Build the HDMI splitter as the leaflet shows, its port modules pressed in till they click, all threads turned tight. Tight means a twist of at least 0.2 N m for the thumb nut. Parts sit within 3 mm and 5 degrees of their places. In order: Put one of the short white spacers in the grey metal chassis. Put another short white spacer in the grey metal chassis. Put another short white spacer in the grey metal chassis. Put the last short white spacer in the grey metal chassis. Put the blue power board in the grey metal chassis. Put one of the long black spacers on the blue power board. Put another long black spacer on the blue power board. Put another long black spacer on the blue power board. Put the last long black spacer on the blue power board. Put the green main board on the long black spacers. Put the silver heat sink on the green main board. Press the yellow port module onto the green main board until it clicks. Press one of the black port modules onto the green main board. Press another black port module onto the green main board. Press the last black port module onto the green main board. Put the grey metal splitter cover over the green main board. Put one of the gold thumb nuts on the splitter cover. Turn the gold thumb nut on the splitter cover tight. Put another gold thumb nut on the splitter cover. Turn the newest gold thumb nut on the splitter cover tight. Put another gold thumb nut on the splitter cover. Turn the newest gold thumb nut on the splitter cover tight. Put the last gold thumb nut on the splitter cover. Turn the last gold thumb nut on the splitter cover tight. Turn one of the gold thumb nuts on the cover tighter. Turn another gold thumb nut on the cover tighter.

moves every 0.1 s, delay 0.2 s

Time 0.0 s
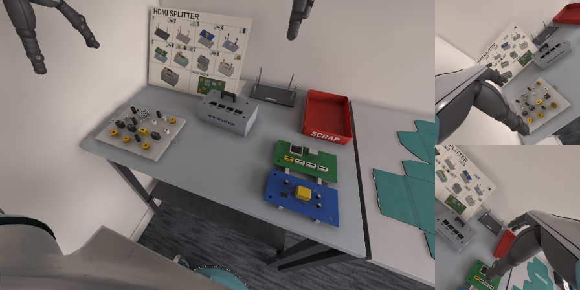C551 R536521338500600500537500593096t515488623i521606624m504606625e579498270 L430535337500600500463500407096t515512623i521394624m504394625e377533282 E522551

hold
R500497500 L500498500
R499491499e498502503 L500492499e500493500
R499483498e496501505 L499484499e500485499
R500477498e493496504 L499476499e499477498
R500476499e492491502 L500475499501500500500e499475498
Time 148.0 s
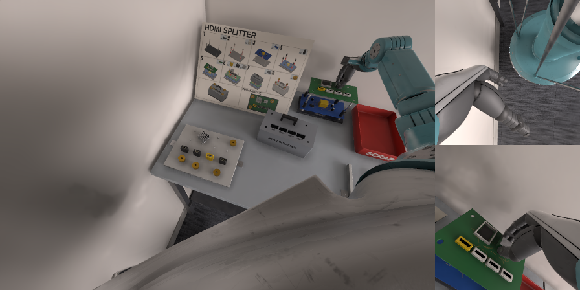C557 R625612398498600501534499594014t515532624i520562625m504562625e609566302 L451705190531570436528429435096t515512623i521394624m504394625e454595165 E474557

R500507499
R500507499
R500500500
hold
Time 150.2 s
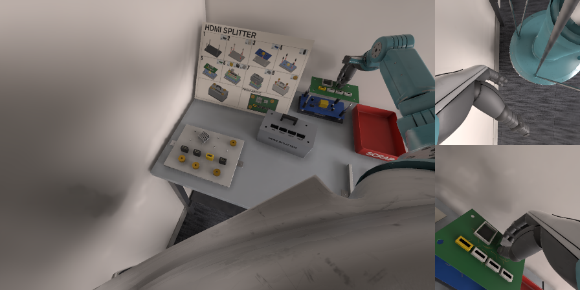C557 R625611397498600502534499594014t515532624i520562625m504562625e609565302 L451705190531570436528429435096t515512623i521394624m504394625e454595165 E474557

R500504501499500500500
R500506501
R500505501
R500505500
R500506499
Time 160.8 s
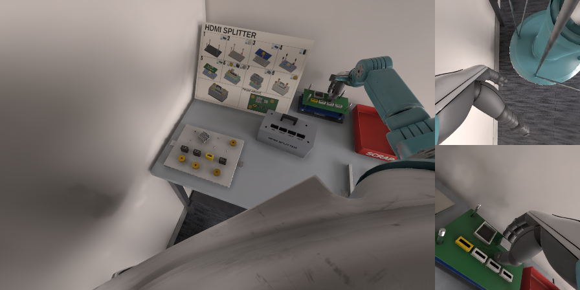C557 R623624394500600503534497594040t515519625i521575625m504574626e608572298 L451705190531570436528429435096t515512623i521394624m504394625e454595165 E474557

R492471486500496500500
R481473477500492500500
R467480472500489500500
R457487472499488501500
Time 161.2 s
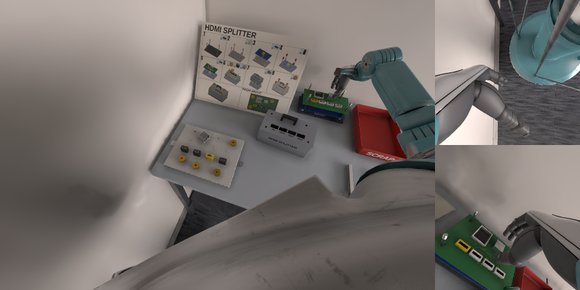C557 R621615392501600503532497595040t515519625i521575625m504574626e612569295 L451705190531570436528429435096t515512623i521394624m504394625e454595165 E474557

R452492473499487501500
R450494476499487500500
R448496477499487500500
R448497479499487500500
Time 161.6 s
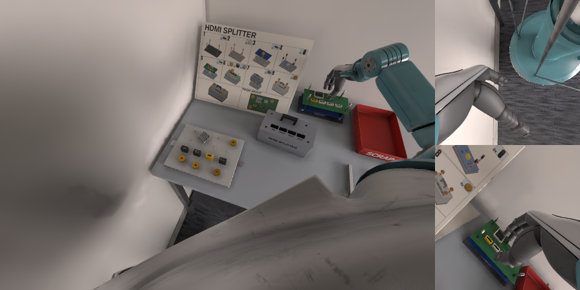C557 R608609382500600503518497598040t515519625i521575625m504574625e616571285 L451705190531570436528429435096t515512623i521394624m504394625e454595165 E474557

R447499479499487501500
R447500480499487501500e498502501
R447500481499487501500e497501505
R448501483499487500500e495502509
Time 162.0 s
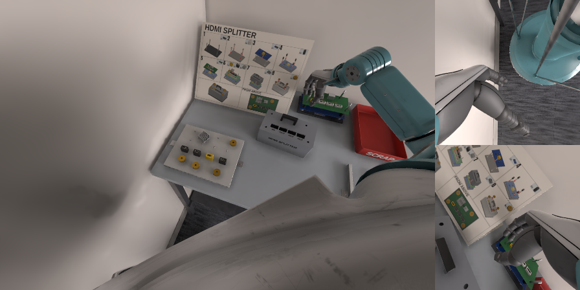C557 R583607371500600502497498600040t515519625i521575625m504574625e616574282 L451705190531570436528429435096t515512623i521394624m504394625e454595165 E474557

R447502483500487500500e492505512
R447502484500487501500
R447503484499488501500
R447504485499488500500
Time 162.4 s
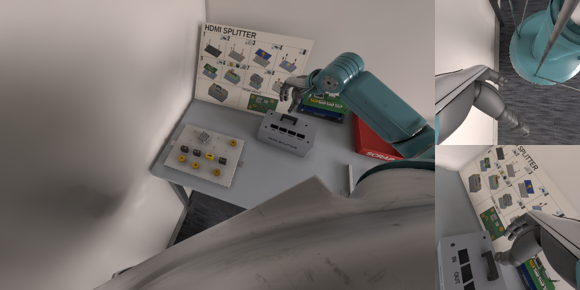C557 R561608364500600502478498598040t515519625i521575625m504574625e613575285 L451705190531570436528429435096t515512623i521394624m504394625e454595165 E474557

R446505486500487500500
R446506487500487501500
R447507487500487501500
R447508487499487500500
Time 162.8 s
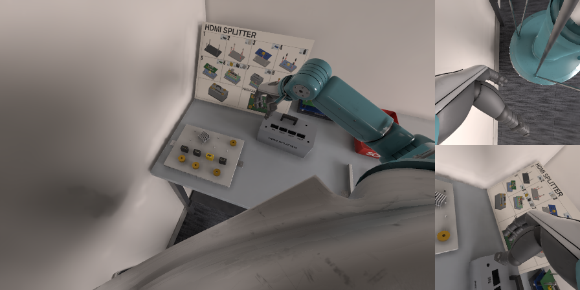C557 R541609358500600501463499593040t515519625i521575625m504574625e605579293 L451705190531570436528429435096t515512623i521394624m504394625e454595165 E474557

R446509489499487500500
R446511491500487501500
R447512491500487501500
R451513493500488500500
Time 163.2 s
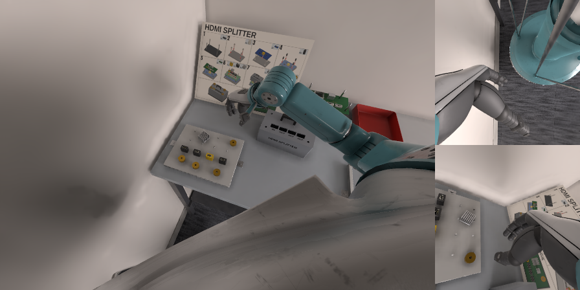C557 R516612352500600500444500583040t515519625i521575625m504574625e591586299 L451705190531570436528429435096t515512623i521394624m504394625e454595165 E474557

R456513495500490500500
R466511497500492500500
R477508498500495501500
R487504499500497501500
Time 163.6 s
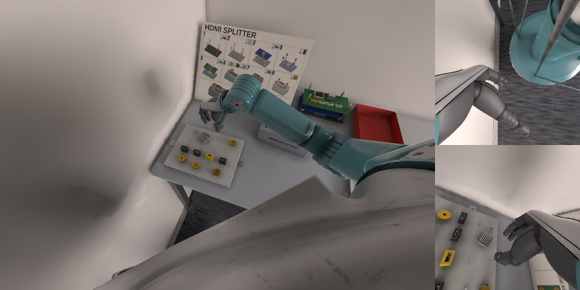C557 R495618349500600500431500572040t515519625i521575625m504574625e575591303 L451705190531570436528429435096t515512623i521394624m504394625e454595165 E474557

R495502500
hold
hold
hold
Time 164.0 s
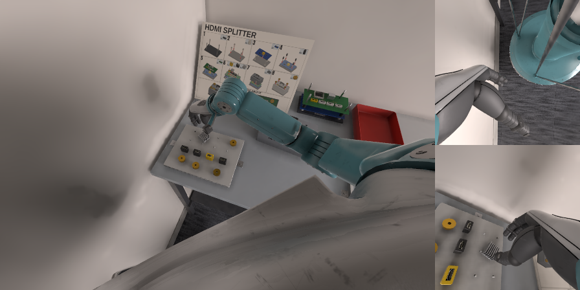C557 R488620348500600500427500568040t515519625i521575625m504574625e570592304 L451705190531570436528429435096t515512623i521394624m504394625e454595165 E474557

hold
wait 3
R501510500
R501519501
R500526500
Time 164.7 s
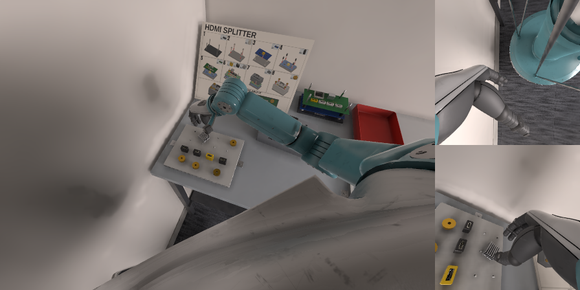C557 R488620348500600500427500568040t515519625i521575625m504574625e570592304 L451705190531570436528429435096t515512623i521394624m504394625e454595165 E474557

R500526500
R500523500
R500516500
R500509500
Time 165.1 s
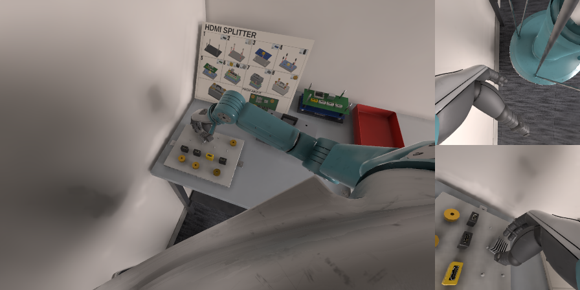C557 R489631348500600500427500568040t515519625i521575625m504574626e571594301 L451705190531570436528429435096t515512623i521394624m504394625e454595165 E474557

hold
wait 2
Rt501506500i500495500m500495500
hold
Rt500506500i500495500m500495500
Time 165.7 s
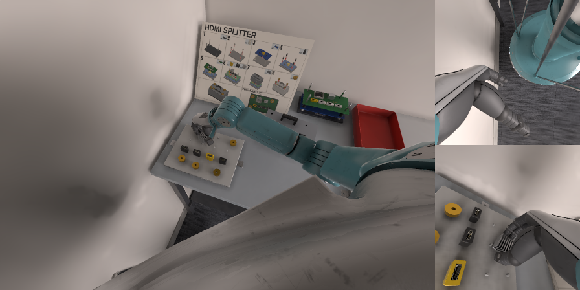C557 R489634348500600500427500568040t515519625i521575625m504574625e571595299 L451705190531570436528429435096t515512623i521394624m504394625e454595165 E474557

Rt500505500i500495500m500494500
Rt500500499i500495500m500494500
Rt500503499i500499500m500499499
Rt501512497i500496498m501498498
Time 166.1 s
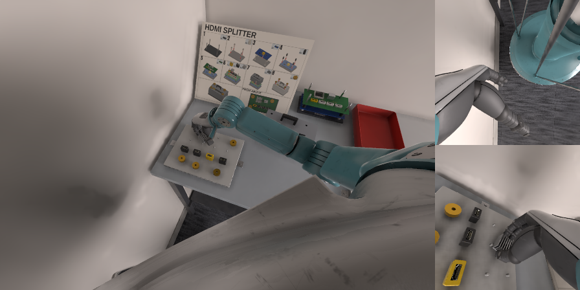C557 R489634348500600500427500568030t515524625i521569625m504569626e571595299 L451705190531570436528429435096t515512623i521394624m504394625e454595165 E474557

Rt501520495i500493497m501497498
R500494500t501520495i499490497m500494498
R500485500t501518495i499489497
R505473499500502500500m500493498
